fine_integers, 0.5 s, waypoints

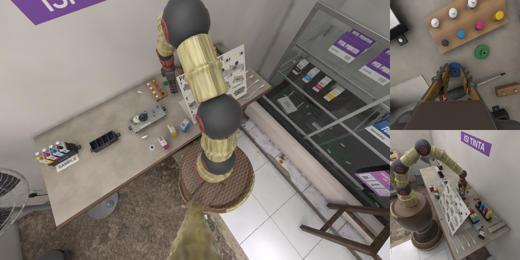R 550 -230 877, 0 0 -100, 83 -56 0, 30. Base. Camera 4 124 1650, 28 -28 -92, -73 -69 -1
55014,-23032,87655,27769,14657,-31,2992,0,0,0

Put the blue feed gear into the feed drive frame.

55058,-23047,87547,27773,14653,4,0,2,-1,-1
